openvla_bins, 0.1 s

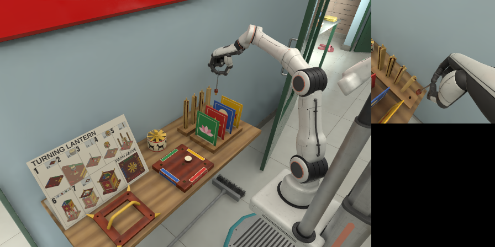R 182 -277 1462, -9 76 64, -86 -38 33, 0, tips 24 54 154, 27 75 156, 9 64 89, -14 60 80, -31 59 73. Base. Camera 948, 3 -79 -61

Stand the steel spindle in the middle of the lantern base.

129 124 111 129 123 124 0 128 128 128 128 128 128 128 128 128 128 128 128 128 128 128 128 128 128
